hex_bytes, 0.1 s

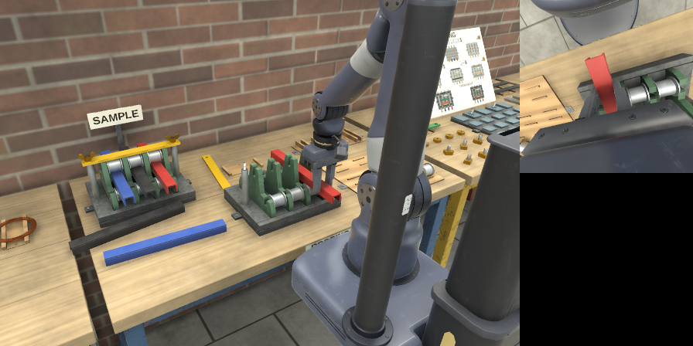R 165 541 882, 0 100 0, -87 0 -50, 28. Base. Camera 633, 0 50 87, 100 0 0

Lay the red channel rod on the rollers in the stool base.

7B68077FD800800800FFE800800800
